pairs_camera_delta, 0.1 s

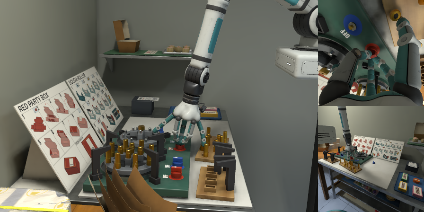R 79 127 1394, -22 94 25, -9 23 -97, 6, tips 0 -11 146, 89 -29 145, 5 10 146, -7 9 146, -100 -32 140. Base. Camera 525, 2 -97 -24

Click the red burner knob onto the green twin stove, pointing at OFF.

position x=+0 y=-3 z=+0 rotation rx=-0.1 ry=+0.0 rz=+0.0 grip=+4 thumb thumb_x=+0 thumb_y=+24 thumb_z=-17 index index_x=+1 index_y=+0 index_z=-1 middle middle_x=-11 middle_y=-19 middle_z=-15 ring ring_x=+14 ring_y=-19 ring_z=-16 little little_x=+0 little_y=+0 little_z=+0 | base forward=+0 left=+0 turn_left=+0.0
